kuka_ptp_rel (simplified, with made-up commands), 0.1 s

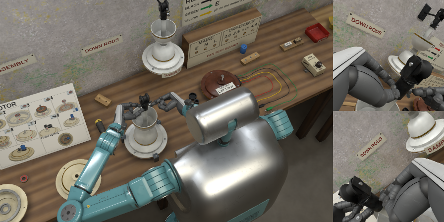R joints 32 5 -55 138 -9 -86 125, 395 83 1162, 34 91 -22, 89 -39 -24, 0, tips 21 44 81, 17 48 125, 6 44 75. L joints 21 73 -26 137 63 -21 89, 410 140 1155, 5 -95 -30, -100 -6 0, 0, tips 15 -35 124, 16 -55 125, 7 -45 63. Torso joints 370. Base. Camera -373 444 2452, 47 -26 -84, -46 -89 1

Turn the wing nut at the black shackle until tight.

R: PTP_REL {A1 1.52, A2 0.57, A3 0.63, A4 -1.08, A5 1.57, A6 0.58, A7 0.67}
L: PTP_REL {A1 0.06, A2 -0.02, A3 0.01, A4 0.01, A5 0.01, A6 -0.07, A7 0.02}
